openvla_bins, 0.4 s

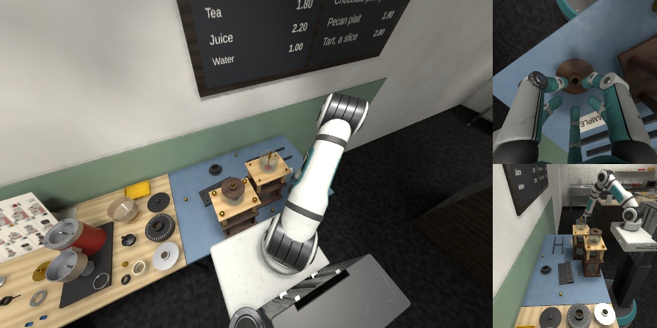R 325 132 1014, -1 62 79, -51 -68 53, 47, tips 0 -32 146, 30 -10 146, 18 26 147, -18 26 146, -30 -10 147. Base. Head -25 52. Camera 972, 0 -62 -79

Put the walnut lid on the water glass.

128 136 139 127 130 129 76 128 128 128 128 128 128 128 128 128 128 128 128 128 128 128 128 128 128 128 128
